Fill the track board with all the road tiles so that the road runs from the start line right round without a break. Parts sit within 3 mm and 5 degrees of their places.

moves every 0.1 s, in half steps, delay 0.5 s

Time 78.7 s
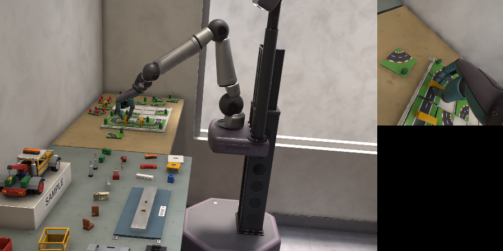C520 R437646661499600501400499507009t514534624i524558625m506558626r490542558l479541552e536547687

Ri500501500m500501500r500498503
R503496500t501499500r500497504l501497503
R503488497500498500500r500498503l501498503
R501478489500496500500l500499503
R500478466500486500500r500500502l500500502
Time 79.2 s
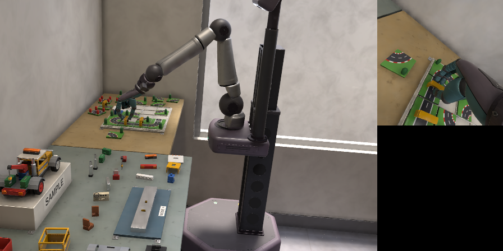C520 R437646661497600500400497507018t514530625i523564626m506564626r490542558l479541553e537547687

R497486437500476497500l500500502
R496494412500466497500r500500502e467508504
R496500399500464497500r500501501l500500501e456512503
R496508412500468497500r500501501l500500501e456512500
R497516434499476498500
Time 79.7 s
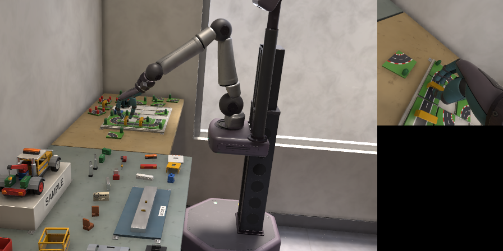C520 R437643659497600500400497505020t515530625i523564626m506564626r490539563l479539557e538547688

R499514464r500501501
hold
R502500499500498500500
hold
hold
